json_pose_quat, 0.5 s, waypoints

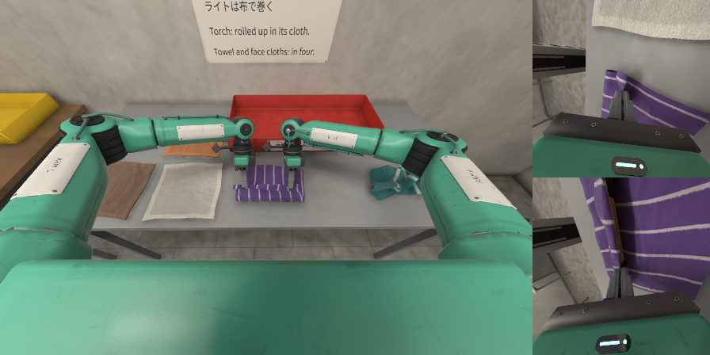R 495 -93 50, -53 -1 -85, 85 0 -53, 2. L 499 83 50, -52 0 -85, 85 1 -52, 2. Base. Head 0 55. Camera 129 0 625, 57 0 -82, 0 -100 0
{"right": {"position": [0.495, -0.093, 0.050], "rotation": [0.192, -0.679, -0.681, 0.196], "gripper": 0.002}, "left": {"position": [0.499, 0.083, 0.050], "rotation": [0.191, -0.677, -0.685, 0.191], "gripper": 0.002}, "base": [0.000, 0.000, 0.000], "head": [0.000, 0.960]}

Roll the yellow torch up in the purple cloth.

{"right": {"position": [0.499, -0.094, 0.048], "rotation": [0.195, -0.676, -0.681, 0.202], "gripper": 0.003}, "left": {"position": [0.504, 0.083, 0.049], "rotation": [0.194, -0.676, -0.684, 0.196], "gripper": 0.003}}
